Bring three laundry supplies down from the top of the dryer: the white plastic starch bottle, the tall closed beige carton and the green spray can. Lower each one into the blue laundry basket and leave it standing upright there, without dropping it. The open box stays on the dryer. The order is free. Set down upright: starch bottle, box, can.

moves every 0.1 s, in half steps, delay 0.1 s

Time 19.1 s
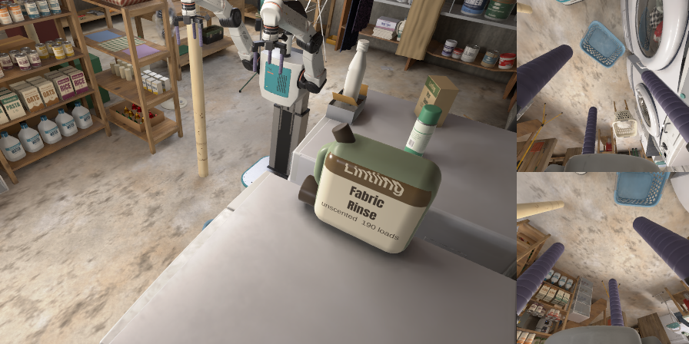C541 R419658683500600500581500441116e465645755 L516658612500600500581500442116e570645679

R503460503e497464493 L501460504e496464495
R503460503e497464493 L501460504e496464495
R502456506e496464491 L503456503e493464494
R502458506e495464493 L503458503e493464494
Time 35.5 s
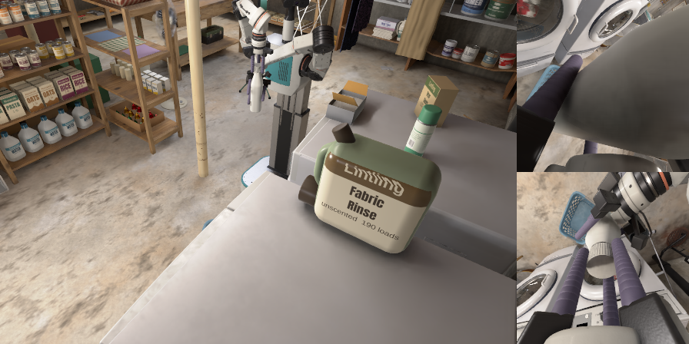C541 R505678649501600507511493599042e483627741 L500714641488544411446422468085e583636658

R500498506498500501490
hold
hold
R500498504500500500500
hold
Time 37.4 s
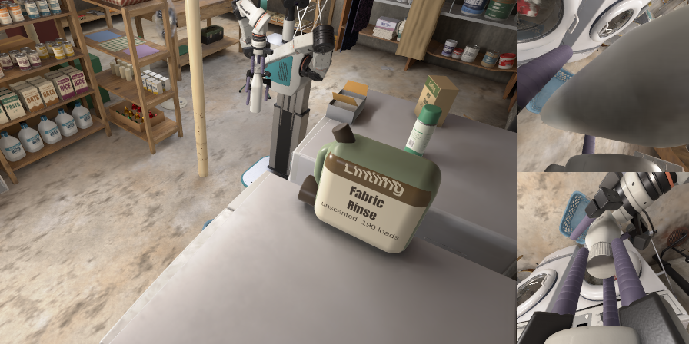C541 R505678649501600507511493599042e483627741 L501713643488545412446423468116e583635660

R494494490 L509464591e481458559
R489500489 L514458600501500497500e492454566
R484506487 L520456593503500497500e509458561
R480516487498500501500 L529456545510502492500e549482519
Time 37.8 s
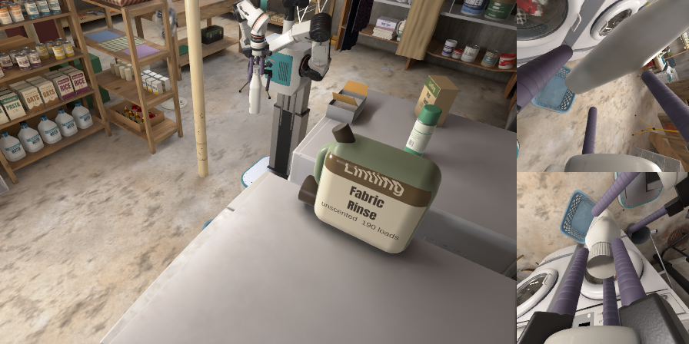C541 R503679645501600507511493599042e484629737 L503706661488545412445423468116e580625673

R475524486 L537456490516506487500e585512464
R474530483500500500500 L543458461520506486500e597534435
R467540477500500500500 L548458453522506485500e597546435
R458548476498500501500 L549452455521508483500e594550445
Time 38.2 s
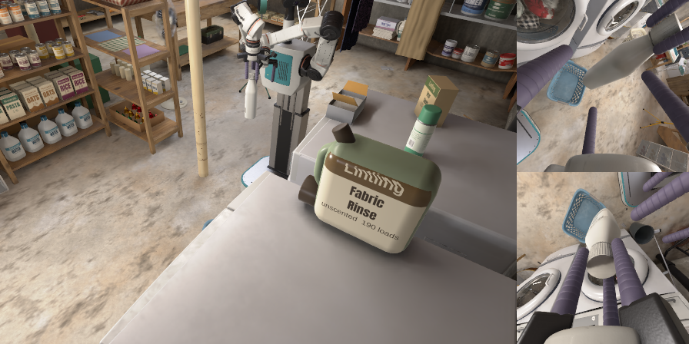C541 R498685641501600505511495599042e481632734 L510697663489555417438431463116e596626670

R453554480498500501500 L549446457521508483500e590552455
R452566483 L553442455522508480500e583552465
R456576481500500500500 L557440449524510480500e573548473
R464582480498500501500 L559440444526510479500e560540483
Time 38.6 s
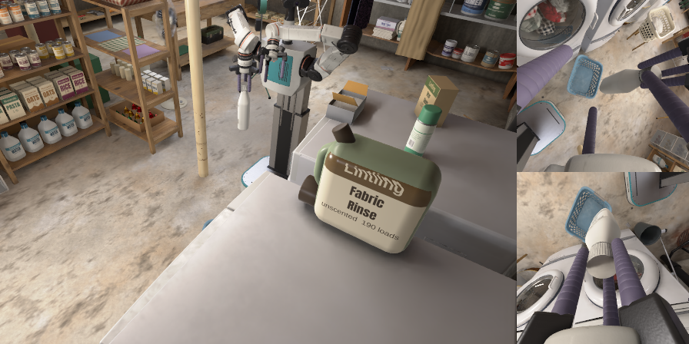C541 R488699634501600503510496599042e474638731 L522686652492570429427448456116e617637660

R468584480 L562440445524508480500e546530492
R471586481 L563438447522508480500e534520499
R472584483 L565438448519508482500e529514503
R473584485500500500500 L568440449512508487500
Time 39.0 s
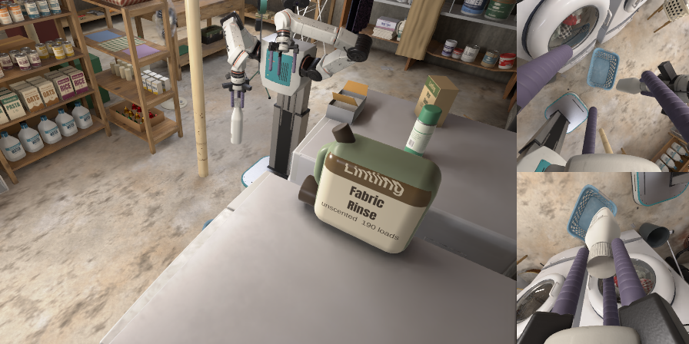C541 R480719629500600502510498599042e468646726 L535673638498584445417469455116e630644659

R473584485 L572446450505506491500
R474586484498500501500 L579448449497504497500
R476586484e496556467 L581452450488502503500
R474584483e499562466 L584456451482500509500
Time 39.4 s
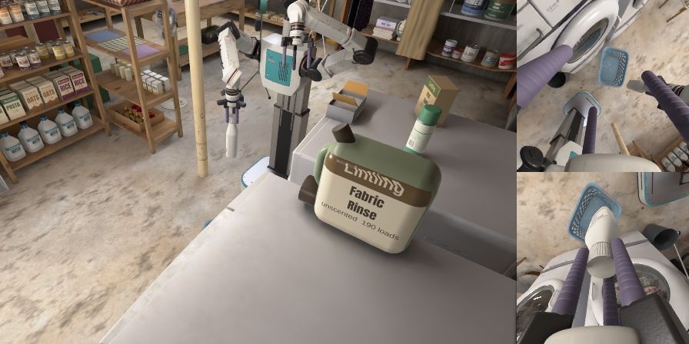C541 R474740624500600501510499599042e463657720 L551661626500587450412477458116e639649661

R474584483500500500500e499568466 L587458452477500513500
R474586483 L589462454474500515500
R474580484 L588462456472500516500
R477570486498500501500 L586462457473500517500
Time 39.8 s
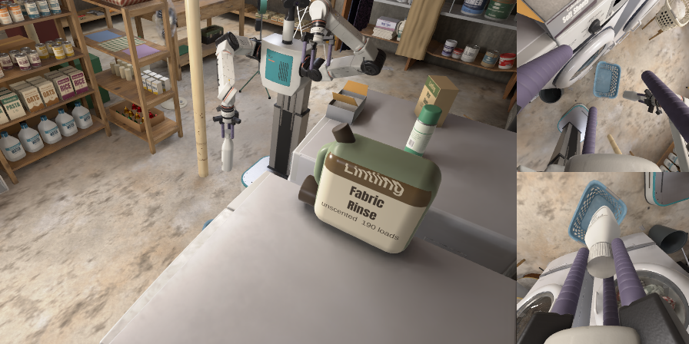C541 R469761619500600501510499599042e462670714 L571653614492578438415462464116e653663660

R481554490 L589460458473500517500
R487536494 L589460458472500516500
R493518499 L589460458473500517500
L591460457473500517500
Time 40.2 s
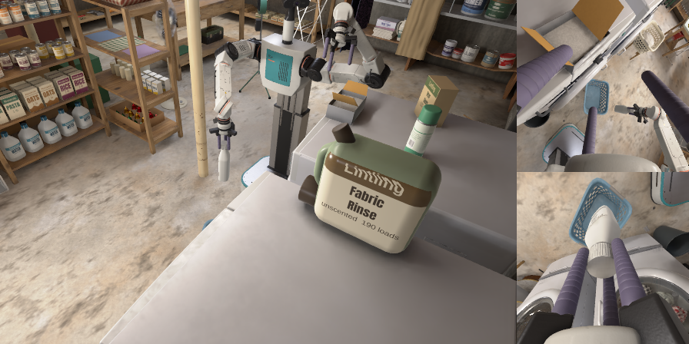C541 R464775615500600500510500599042e462681710 L590645603482562424421445474116e663681662

L591460457471500518500
L590460460471500518500
L590460460473500517500
L590460462474500517500
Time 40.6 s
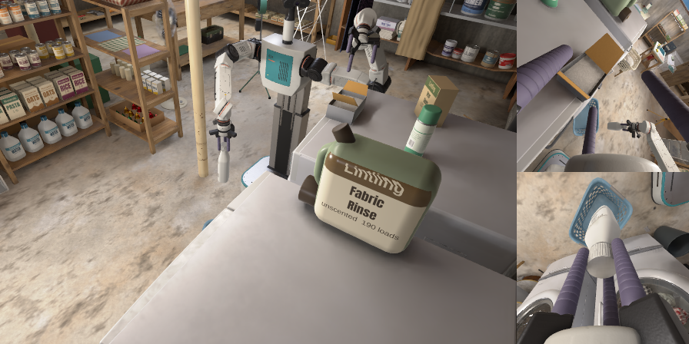C541 R464776615500600500510500599042e462683710 L611637593474542413429430488116e669696667

L594466467481496516500e516536519
L599476473490494513500
L605484484501490508500
L610494495511484506500
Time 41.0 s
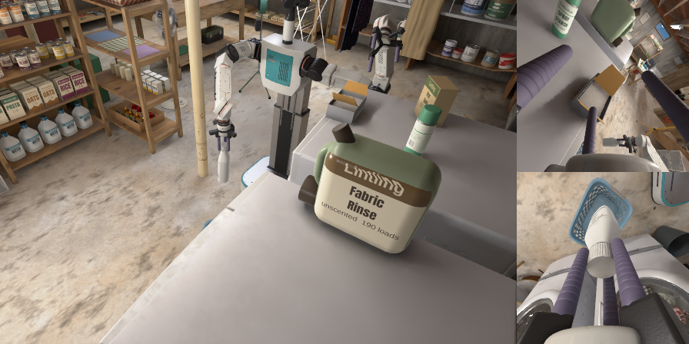C541 R464776615500600500510500599042e462683710 L632630584472527408438422496116e672704670

L606502501520482503500
L604506506527480502500
L603508510530480501500
L604510512532480498500
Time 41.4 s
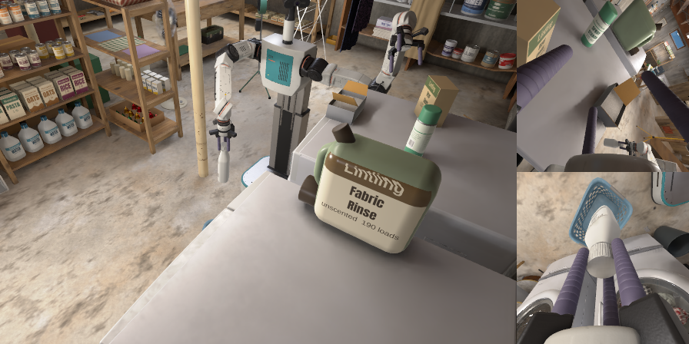C541 R464776615500600500510500599042e462683710 L656631582482539410442422478116e671699669

L600510512532480498500
L591508513527480498500
L574506513523484497500
L552502512516488498500
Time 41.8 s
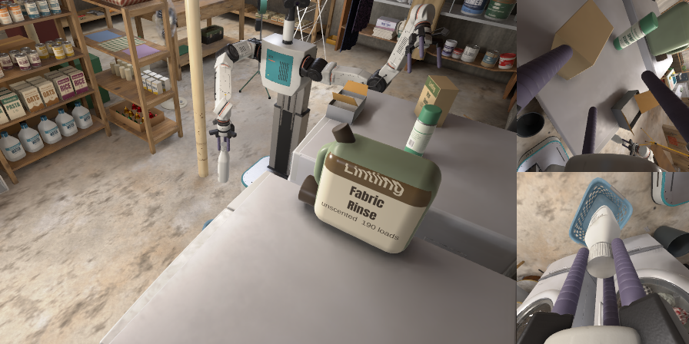C541 R464776615500600500510500599042e462683710 L679634583494559419446430453116e668688666

L530498510510490498500
hold
hold
hold
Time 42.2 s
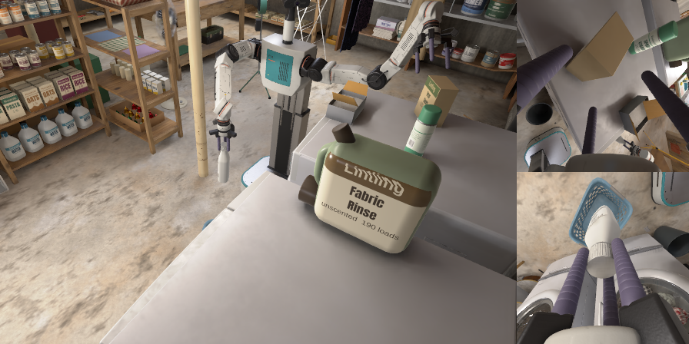C541 R464776615500600500510500599042e462683710 L686635584499566425449434444116e666683666

hold
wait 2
L499496509
hold
hold
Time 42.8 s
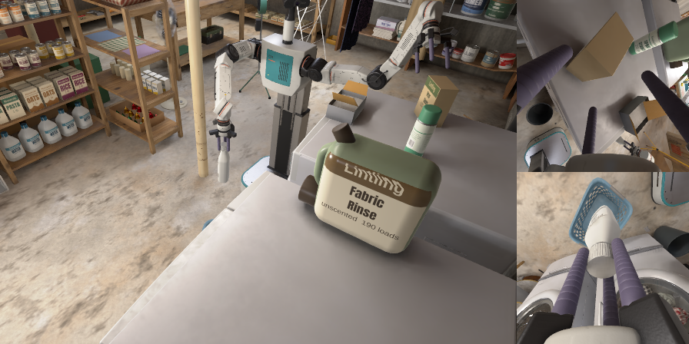C541 R464776615500600500510500599042e462683710 L686635584499566424449435444116e666683666

hold
L499508492
L499522477
L502532467
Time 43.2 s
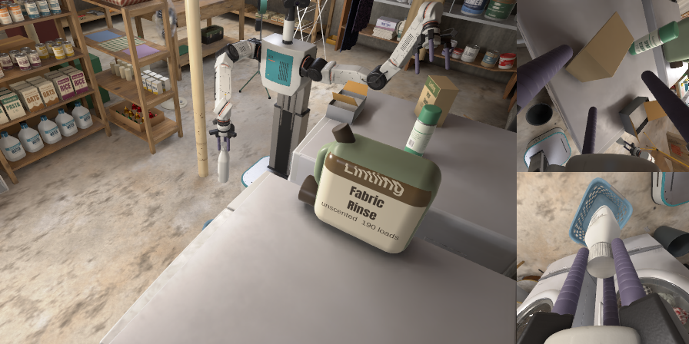C541 R464776615500600500510500599042e462683710 L686637582499566425449435444116e666684665

L500534463
L499536460
L499536460
L500536461
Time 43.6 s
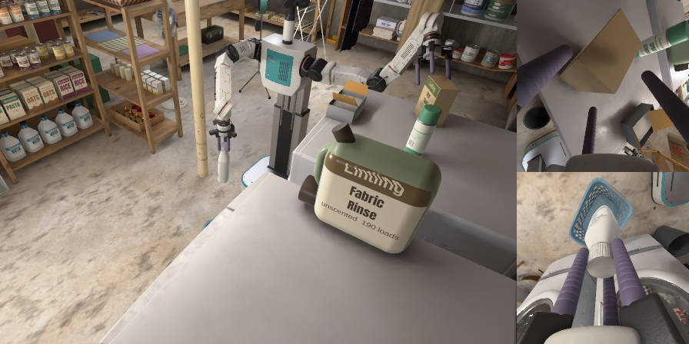C541 R464777615500600500510500599042e462683710 L686645572499566425449435443116e667688665

L499536464
L499530470
L501522476
L501518480
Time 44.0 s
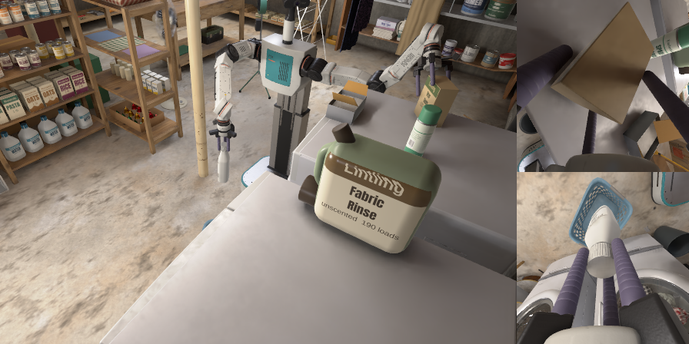C541 R464776615500600500510500599042e462682710 L686653563499566425449435444116e668691665

L501514487
L500506496
hold
hold
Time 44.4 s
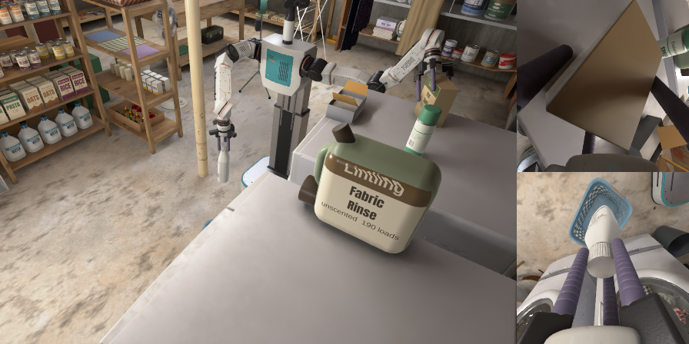C541 R464776615500600500510500599042e462682710 L687656560499566425449435444116e668692665

L499496507500500500460
L500496506500500500460
L500496504500500500460
hold
L500496504500500500460
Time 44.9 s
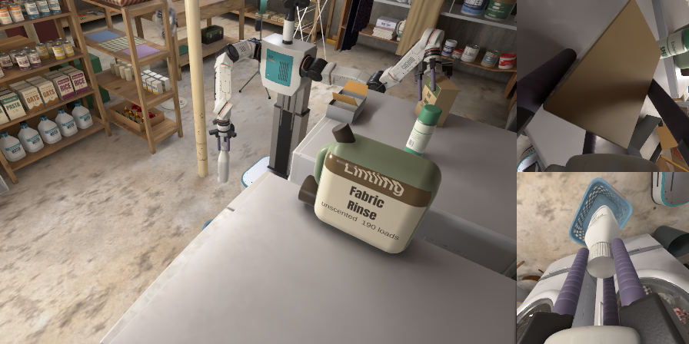C541 R464776615500600500510500599042e462682710 L687656560499566425449435444103e668692665

L500496506500500500490
L499496507500500500490
L499496507500500500490
hold
hold
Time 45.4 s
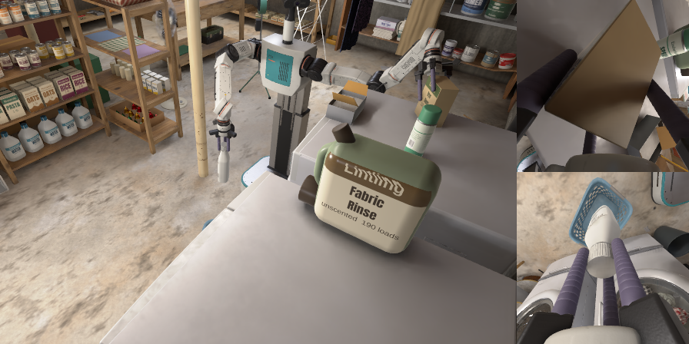C541 R464776615500600500510500599042e462682710 L687656560499566425449435444102e668692665

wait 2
L496476506500502500500
L487454505500504500500
L458442508497510499500e477460479
L433440510497518499500
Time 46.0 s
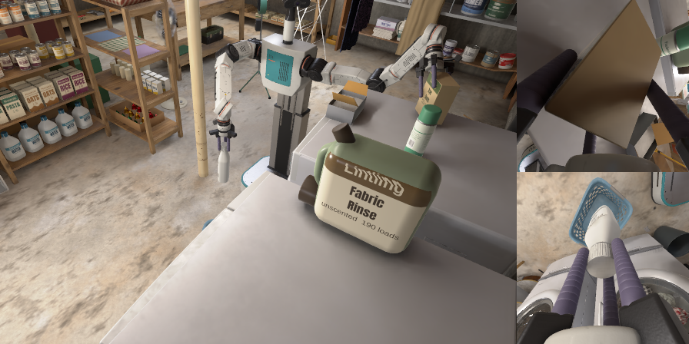C541 R464776615500600500510500599042e462682710 L685651560497566425448435445102e666688664

L415440508499524498500
L410440508500526500500
L409446510498524501500
L408450511498522501500
